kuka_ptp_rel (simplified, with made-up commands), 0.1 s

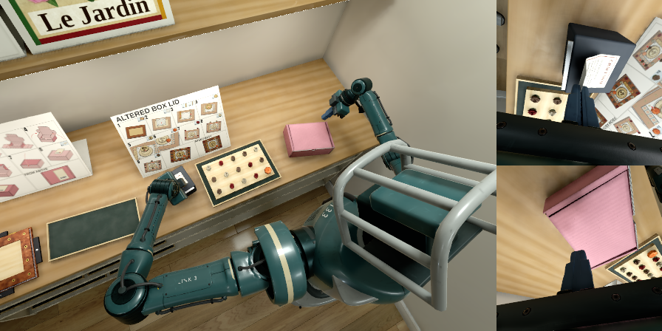R joints 48 31 -27 69 62 -99 -51, 564 -265 154, 5 35 -93, -92 38 10, 0. L joints 78 90 -101 110 84 -48 -52, 402 424 134, 32 -16 -93, 91 32 26, 0. Torso joints 471. Base. Camera 61 338 1063, 36 -19 -91, -28 -96 9

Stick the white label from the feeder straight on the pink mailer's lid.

R: PTP_REL {A1 0.15, A2 -0.17, A3 -0.10, A4 -0.51, A5 -0.10, A6 0.14, A7 -0.23}
L: PTP_REL {A1 1.07, A2 -0.31, A3 1.67, A4 0.10, A5 0.84, A6 -2.64, A7 0.28}
L: GRIP(0.0)
